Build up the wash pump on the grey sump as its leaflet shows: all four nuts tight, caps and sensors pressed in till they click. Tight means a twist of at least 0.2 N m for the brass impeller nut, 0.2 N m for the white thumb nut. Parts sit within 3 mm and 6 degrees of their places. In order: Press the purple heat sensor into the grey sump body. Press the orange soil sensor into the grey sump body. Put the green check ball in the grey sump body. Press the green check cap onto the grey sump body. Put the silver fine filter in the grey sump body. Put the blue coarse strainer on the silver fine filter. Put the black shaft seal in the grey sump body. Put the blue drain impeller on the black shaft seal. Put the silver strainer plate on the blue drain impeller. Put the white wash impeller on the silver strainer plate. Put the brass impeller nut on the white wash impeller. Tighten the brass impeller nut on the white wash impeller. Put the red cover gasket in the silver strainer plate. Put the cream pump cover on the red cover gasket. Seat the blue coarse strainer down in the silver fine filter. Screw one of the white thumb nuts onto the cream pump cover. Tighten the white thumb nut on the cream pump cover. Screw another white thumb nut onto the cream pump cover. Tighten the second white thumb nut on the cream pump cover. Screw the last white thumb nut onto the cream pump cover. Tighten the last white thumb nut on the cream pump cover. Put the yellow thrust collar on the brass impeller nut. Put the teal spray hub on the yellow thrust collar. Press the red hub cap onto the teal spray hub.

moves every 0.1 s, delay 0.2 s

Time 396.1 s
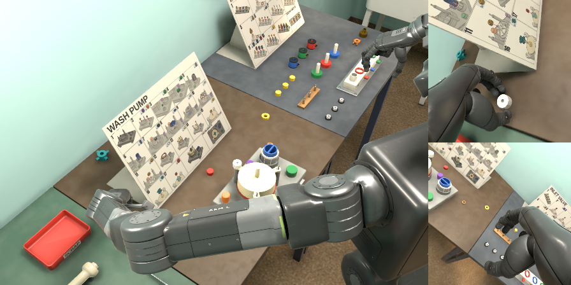C547 R622697508500600500410500544062t515509624i524585626m506585625r490540566l478539560e710681473 L441774434500600500504500400034t515477624i524428625m506428626r490460566l479461559e475680359

Lt500496500i500505500m500506499
Lt500496500m500505500
Lt500496500i500505500m500504500
Lt500497500i500505500m500504500
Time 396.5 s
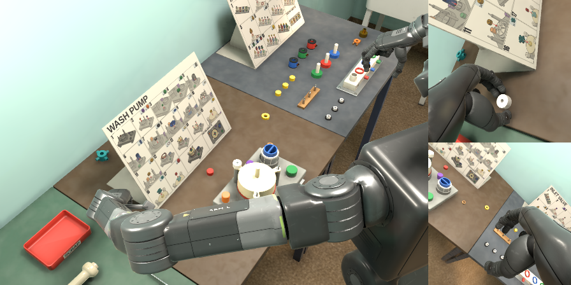C547 R622697508500600500410500544062t515509624i524585626m506585625r490540566l478539560e710681473 L441774434500600500504500400029t515475624i524431625m506432625r490460566l479461560e475680359

Lt500497500i500505500m500505500
Lt500497500i500505500m500504500
Lt500501500i500501500m500505500
Lt500498500i500501500m500501500
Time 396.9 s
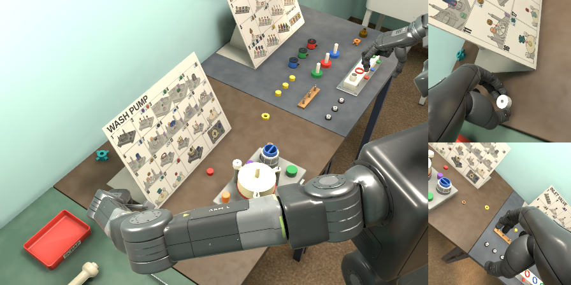C547 R622697508500600500410500544062t515509624i524585626m506585625r490540566l478539560e710681473 L441774434500600500504500400021t515473624i524436625m506437625r490460566l479461560e475680359

Lt500492498i499503499m500502499r500500499l500500499
Lt501489497i499504498m500502498r500500497l501500497
L501497500t500492498i499504499
L501494500t501492498r500500497l501499497
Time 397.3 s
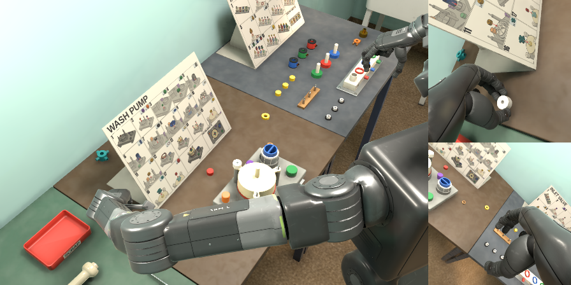C547 R622697508500600500410500544062t515509624i524585626m506585625r490540566l478539560e710681473 L441774434500600500504500400019t515472624i524437626m506438625r490460565l479461559e475680359

L501489500t500493499i499505499m500504499r500500497l500500497
L501486500r500500497
L501484500r500500497l500500498e499488496
L500485499
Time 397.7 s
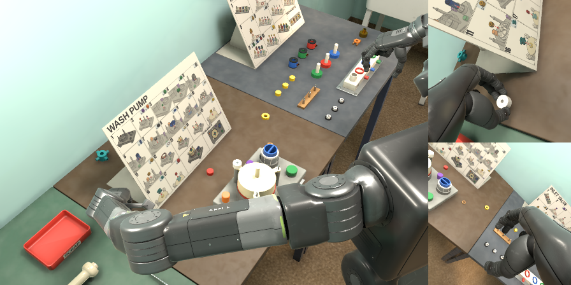C547 R622697508500600500410500544062t515509624i524585626m506585625r490540566l478539560e710681473 L441771434500600500504500400018t515471624i524437626m506438625r490460561l479461555e475678357

L500490500t501492498m500503499r500499497l500499498
hold
L501498500
Lr499499499l500499499
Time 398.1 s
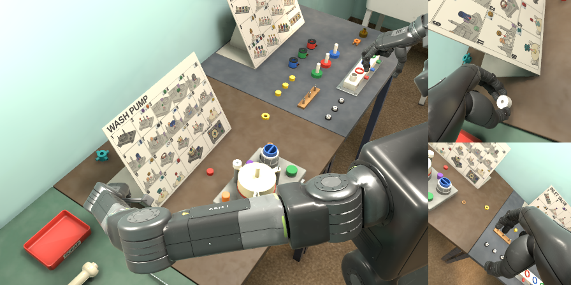C547 R622697508500600500410500544062t515509624i524585626m506585625r490540566l478539560e710681473 L441767434500600500504500400018t515471624i523437625m506438625r491459558l479460553e475676356

L501496500
L501485500
L501470500r500499499l500499499
L503457500t500491497m500504498
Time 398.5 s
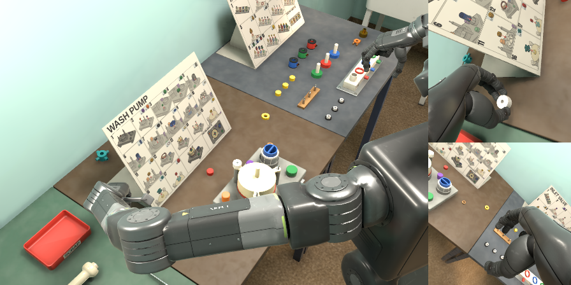C547 R622697508500600500410500544062t515509624i524585626m506585625r490540566l478539560e710681473 L441765434500600500504500400018t515471624i523437626m506438625r490458557l478459552e475675355

L508450500500502500500r500499499
L521455500500511499500
L534463500500520499500t501490497i499506498
L544477500499526499500t501489497m500505498r500499500
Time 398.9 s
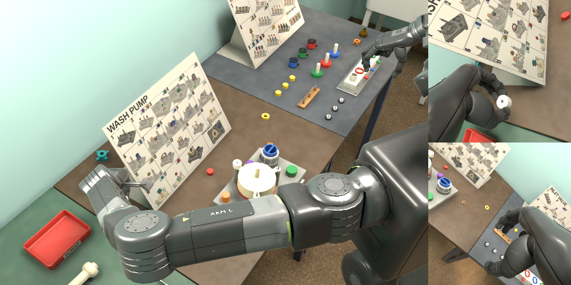C547 R622697508500600500410500544062t515509624i524585626m506585625r490540566l478539560e710681473 L445747434499600500498500400018t515471624i523437625m506438625r490458556l478458551e476669348

L550486501499528500500
L553492502500528499500
L554495501500528499500
L553496501499528499500
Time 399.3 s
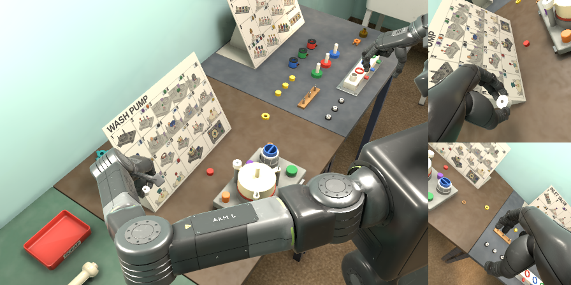C547 R622697508500600500410500544062t515509624i524585626m506585625r490540566l478539560e710681473 L464740435500600500462500408018t515471624i523438625m506439625r490457556l478458551e476668345

L554496501499529499500
L552495501499528499500
L552495502500527499500e496499515
L553496501500527500500e496498520
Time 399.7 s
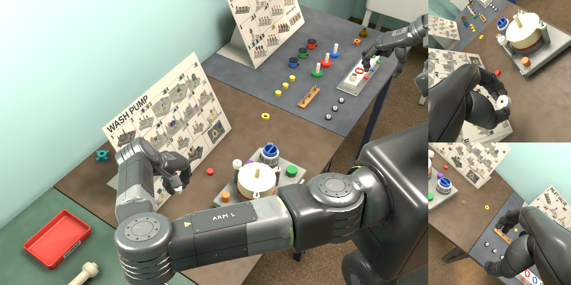C547 R622697508500600500410500544062t515509624i524585626m506585625r490540566l478539560e710681473 L485738435500600499429499430018t515471624i523438625m506439625r490457556l478458551e476668348

L554495501500528500500
L553496501499528500500
L552496501499527499500
L552496501499527499500
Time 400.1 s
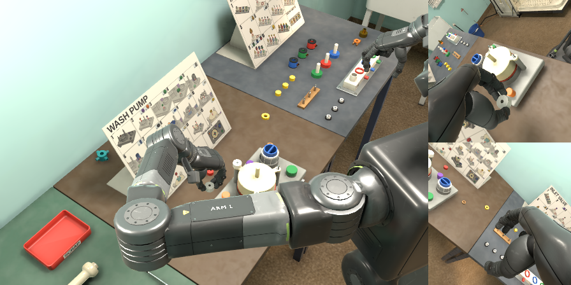C547 R622697508500600500410500544062t515509624i524585626m506585625r490540566l478539560e710681473 L506737436499600499408499462018t515471624i523438625m506439625r490457556l478458551e474668357

L550496501500526500500
L546498501500524500500e501500538
L539502500499520500500
L525508500499512500500
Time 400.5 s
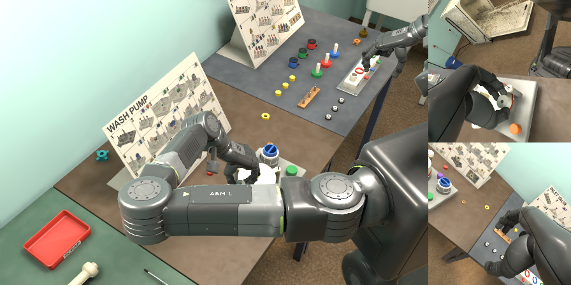C547 R622697508500600500410500544062t515509624i524585626m506585625r490540566l478539560e710681473 L526736436499600499400499498018t515471624i523438625m506439625r490457556l478458551e474669371

L514512499500505500500
L505509499
hold
L499500499500500499500
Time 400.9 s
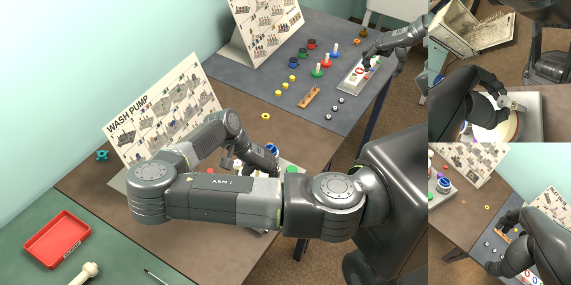C547 R622697508500600500410500544062t515509624i524585626m506585625r490540566l478539560e710681473 L534740436498600498400498509018t515471624i523438625m506439625r490457556l478458551e475671378

hold
hold
hold
hold
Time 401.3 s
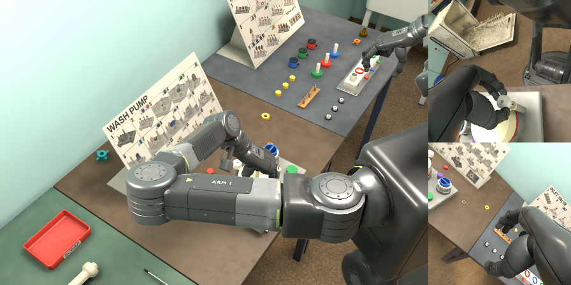C547 R622697508500600500410500544062t515509624i524585626m506585625r490540566l478539560e710681473 L533740436499600498400499509018t515471624i523438625m506439625r490457556l478458551e475671378

hold
L499500498
hold
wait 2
L501501500
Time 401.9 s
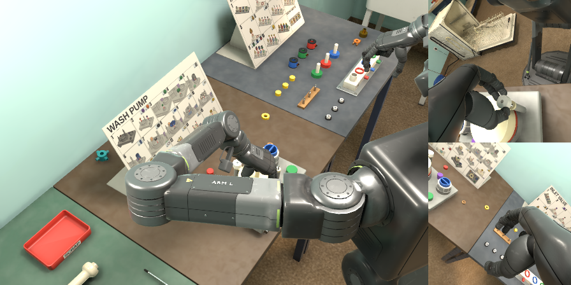C547 R622697508500600500410500544062t515509624i524585626m506585625r490540566l478539560e710681473 L533740436499600498400499509018t515471624i523438625m506439625r490457556l478458551e475671378

L502503501
L502503501
L501502500
L500501500
L500502499
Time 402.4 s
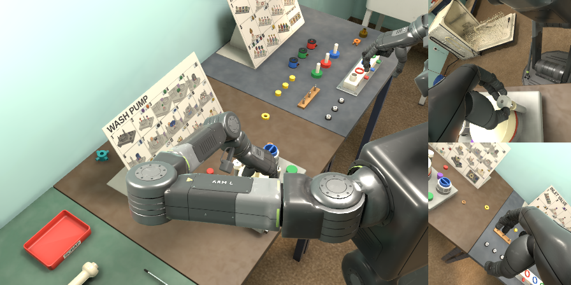C547 R622697508500600500410500544062t515509624i524585626m506585625r490540566l478539560e710681473 L534742437499600498400499509018t515471624i523438625m506439625r490457556l478458551e475672379

L500502499
L500502499
L500502500
L500503500
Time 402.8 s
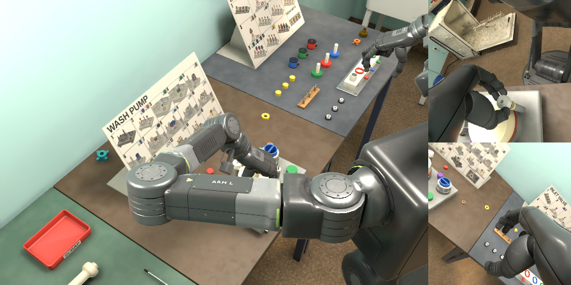C547 R622697508500600500410500544062t515509624i524585626m506585625r490540566l478539560e710681473 L534743437499600498400499509018t515471624i523438625m506439625r490457556l478458551e475672379

hold
hold
hold
hold
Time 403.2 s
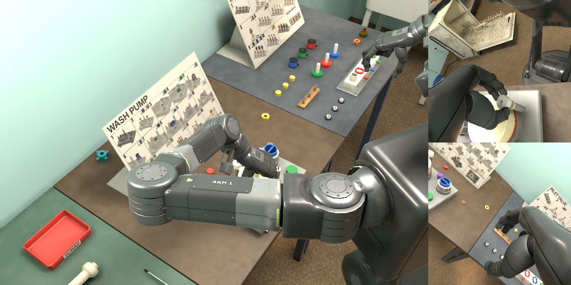C547 R622697508500600500410500544062t515509624i524585626m506585625r490540566l478539560e710681473 L534743437499600498400499509017t515471624i523438625m506439625r490457556l478458551e475672379

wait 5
L499501499
hold
L500501498
L501501499
hold
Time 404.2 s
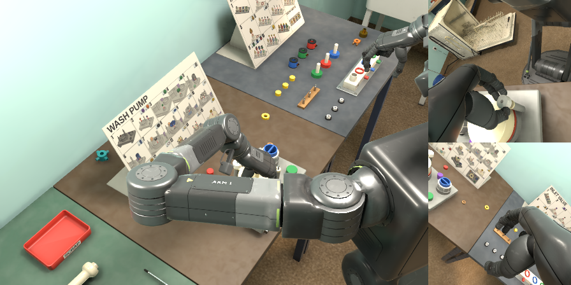C547 R622697508500600500410500544062t515509624i524585626m506585625r490540566l478539560e710681473 L533743437499600498400499509018t515471624i523438625m506439625r490457556l478458551e475673379

hold
L501499500
hold
hold
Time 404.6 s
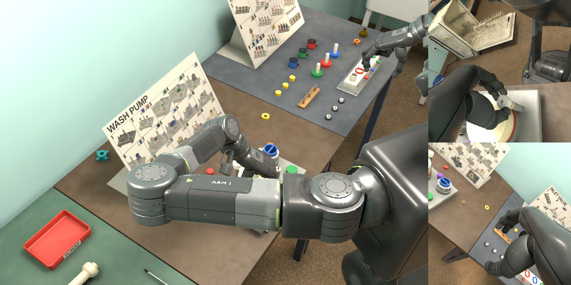C547 R622697508500600500410500544062t515509624i524585626m506585625r490540566l478539560e710681473 L533744436499600498400499509018t515471624i523438625m506439625r490457556l478458551e475673379

hold
hold
L501502499
L501504499
L501504499
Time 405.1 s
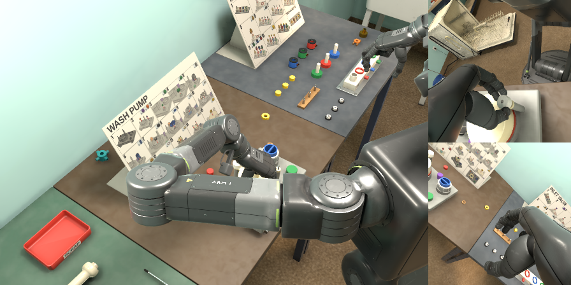C547 R622697508500600500410500544062t515509624i524585626m506585625r490540566l478539560e710681473 L533744437499600498400499509018t515471624i523438625m506439625r490457556l478458551e475673379

hold
L501500500
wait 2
L500500500501500500500
L499500500502504500500
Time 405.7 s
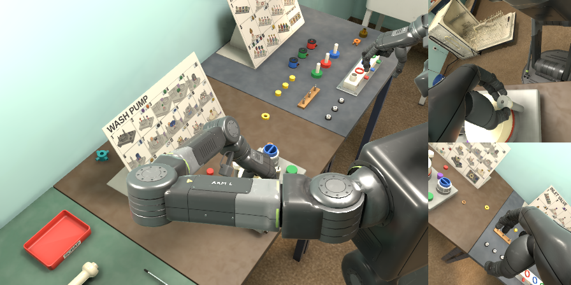C547 R622697508500600500410500544062t515509624i524585626m506585625r490540566l478539560e710681473 L533745436499600498400499509018t516472624i523438625m506440624r490457556l478458551e475673379

L499500500502521500500
L499500500501539500500e508501535
L500500500500550500500
L500500500500552500500
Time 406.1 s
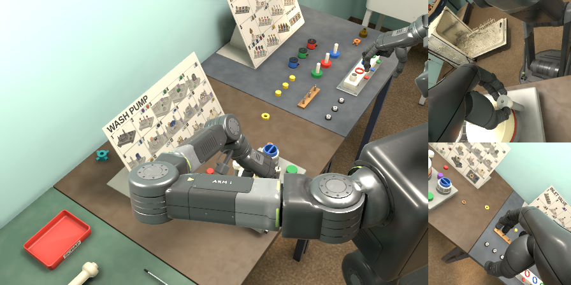C547 R622697507500600500410500544062t515509624i524585626m506585625r490540566l478539560e710681473 L533745436500600500407499536017t516471624i523438625m506439624r490457556l478458551e476674385

L499500500500553501500e517499544
L499500500500554501500
L499500500500553501500
L499500500500553501500e519496534
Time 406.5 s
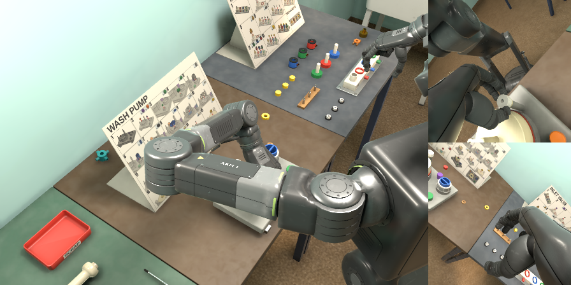C547 R622697508500600500410500544062t515509624i524585626m506585625r490540566l478539560e710681473 L533745436500600501455499589017t516470624i524437625m506439625r490457556l478458551e482674402

L499500500500553501500
L499500501500550501500t499493499i500505499m500504499
L499500501500533501500t500498500i500502500m500502500
L499500501500511501500t500501500i499500500m500500499
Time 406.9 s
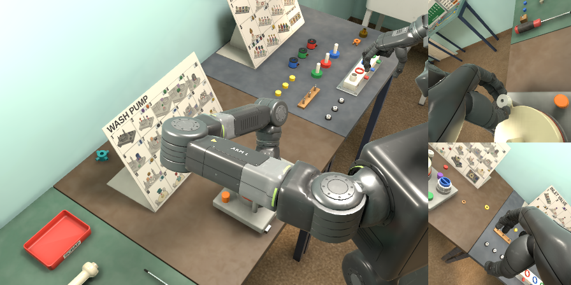C547 R622697508500600500410500544062t515509624i524585626m506585625r490540566l478539560e710681473 L533745436500600500525500597017t516470624i524436625m506438625r490457556l478458551e489672413

L499501500501481500500t500502500i499499500m500499500e496501494
L498501500501458500500t500502499i500499499m500499499
L498500500501446500500t500503500i500498500m500498500e484502475
L499499499500444500500t500505500i500495499m500494499r500501501l500501501
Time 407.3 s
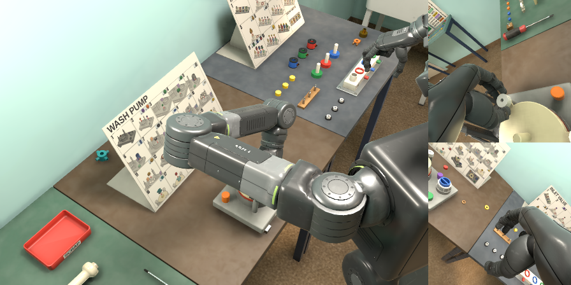C547 R622697508500600500410500544062t515509624i524585626m506585625r490540566l478539560e710681473 L533745436500600500508500600022t516472624i524434626m506436625r490457556l478458551e488673411

L500499499500444499500i500495500m500493500r500500503
L500499498501444499500t499503501i500497500r500501505l501502505e481502459
L499499498501444499500m500498500r500503505l501501503
L499499499501444499500r500502505l501501506
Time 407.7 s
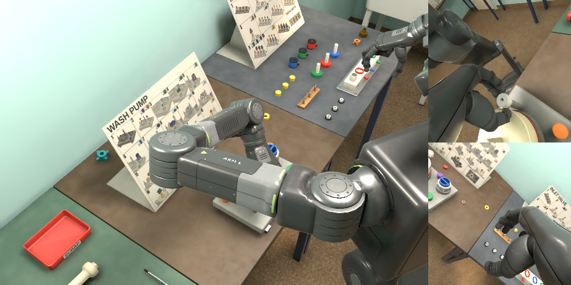C547 R622697508500600500410500544062t515509624i524585626m506585625r490540566l478539560e710681473 L533745437499600500435500576032t516476624i524429625m506429625r490457559l478459553e480674398

L499500498501444499500m500501500r500501504e487498450
L500499498501444500500l500501504
L500499498501444500500r500500502
L500499498501445499500
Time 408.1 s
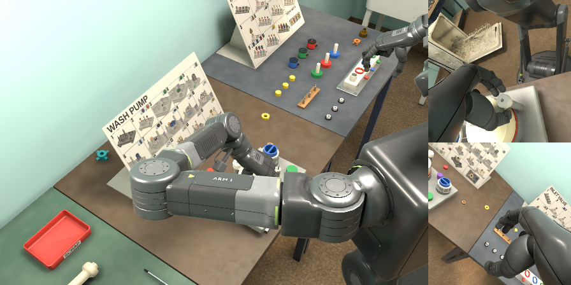C547 R622697508500600500410500544062t515509624i524585626m506585625r490540566l478539560e710681473 L533745437499600500400499507033t515477625i524429626m506429625r490460564l479461558e475673378

L500499498501451499500r500500501
L501499499501459499500
L502499499501464500500
L502499499500464500500
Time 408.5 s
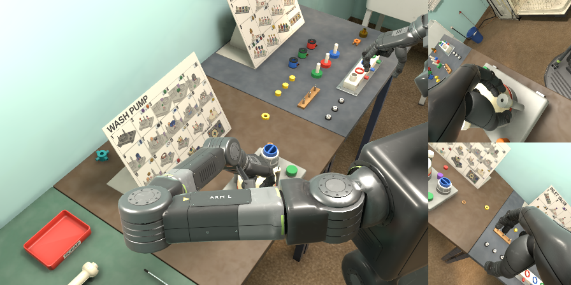C547 R622697508500600500410500544062t515509624i524585626m506585625r490540566l478539560e710681473 L533745437499600500418499442033t515477625i524429626m506429625r490460566l478461559e474672362

L502499499500464500500e502511485
L501499500501465499500t500497500i500502500
L500499500501474500500t500494500i500506500m500504501e502514492
L499498501501487500500
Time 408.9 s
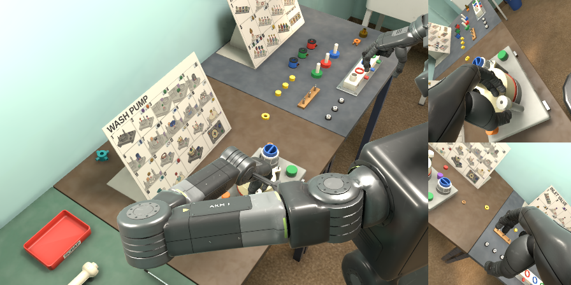C547 R622697508500600500410500544062t515509624i524585626m506585625r490540566l478539560e710681473 L533745436500600499456499410032t515476625i524429626m506429625r490460566l478461559e475675357

Lt500495500i500506500m500505500
Lt500500499i500506500m500506500
Li500506500m500506500
Li500506500m500505500
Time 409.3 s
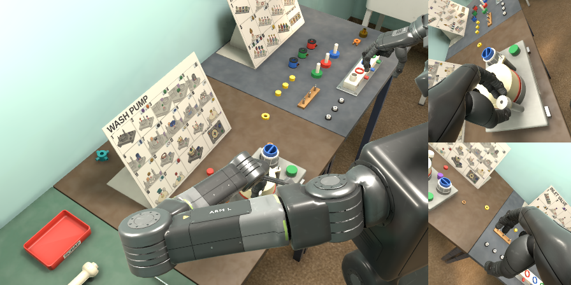C547 R622697508500600500410500544062t515509624i524585626m506585625r490540566l478539560e710681473 L533745436500600500467500406022t515473625i524437626m506435625r490460566l478461559e475677356

Li500501500m500506500
Li500502499m500501499
L500500499500506500500t500494499i499504498m500502498
L500500498500519500500t501490498i499507498m500504498r500500497l501500497
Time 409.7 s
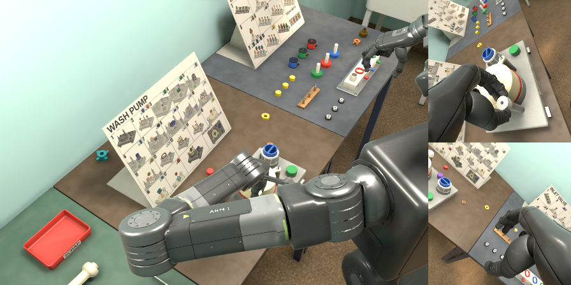C547 R622697508500600500410500544062t515509624i524585626m506585625r490540566l478539560e710681473 L533745437500600500466500406020t515475624i524439626m506440626r490460566l478461559e475677356

L500500498500530500500
L499499499500535500500r500500497
L499499500499537500500t500491498i498508498m500505498r500500497l501499497
L499500500499538500500t500489497m500506497e498497522
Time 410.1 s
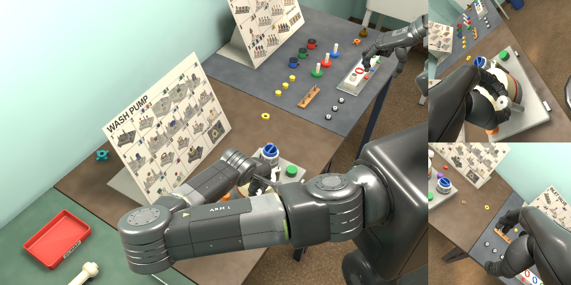C547 R622697508500600500410500544062t515509624i524585626m506585625r490540566l478539560e710681473 L533745436500600500436500423018t516473624i525440626m506439626r490460563l479461557e475675357

L499500500500540500500i498509497r500500497
L499499500500547500500r500500497l500500498
L499500500500553500500l500500498
L499500500500557501500r500499497l500500498
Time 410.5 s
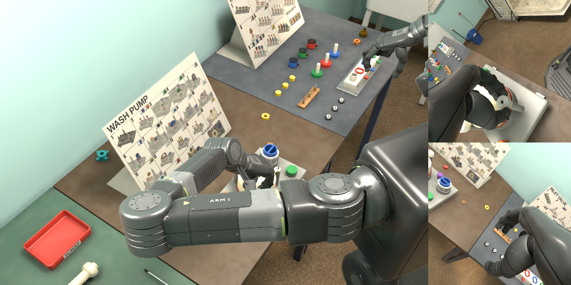C547 R622697508500600500410500544062t515509624i524585626m506585625r490540566l478539560e710681473 L533745436500600500405500469017t516472624i524439626m507439625r490460559l479460554e474675367

L499499500500557501500e509505552
L499499500499557501500
L499499501499557501500r499499499l500499499
L499500501500557501500e517500549
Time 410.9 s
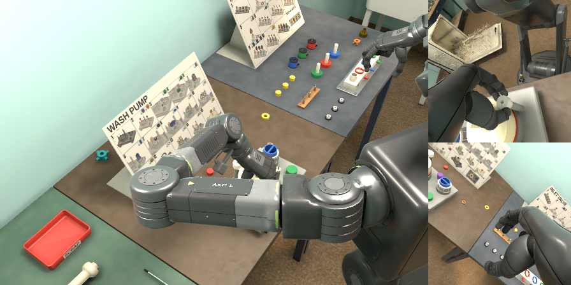C547 R622697508500600500410500544062t515509624i524585626m506585625r490540566l478539560e710681473 L533745436500600501411500546017t516472624i524439626m507440625r491459557l479460552e477678386

L499499501500558501500e518492547
L499499501500557501500r500498499l500499500
L499499502500557501500e519493537
L499499502500557501500e519488534
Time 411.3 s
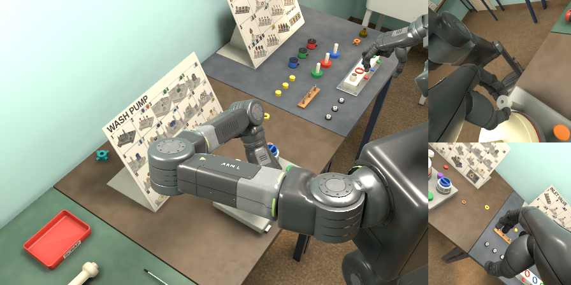C547 R622697508500600500410500544062t515509624i524585626m506585625r490540566l478539560e710681473 L533745436500600500471500596017t516472624i524439626m507439625r490458556l478459551e484677404

L500499502500551501500t499493499i499507498m500504499e517483529
L500499502501531501500t500499500i500502500m500501500r500501500
L500499502501506501500t500501500i500499500m500500499
L500500501501477501500t500502500m500500499
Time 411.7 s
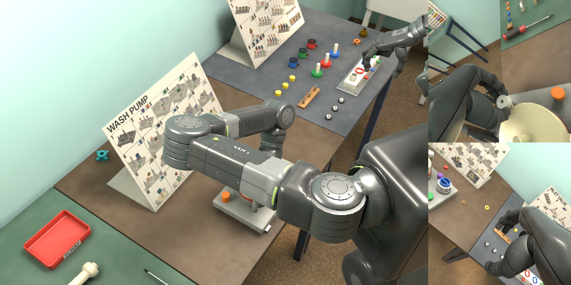C547 R622697508500600500410500544062t515509624i524585626m506585625r490540566l478539560e710681473 L533745436500600500534500594018t516471624i525438626m507438626r490457556l478458551e490672414

L499500501501455500500t500503500i499499499m500499499e488503482
L499500500501444500500t500503500i499499500m500499500
L499499500500443499500t500506500i499492499m500493499r500501502l500501501
L500499499500443499500t500504500i499491499m499493499r500503503l500500503e481503463
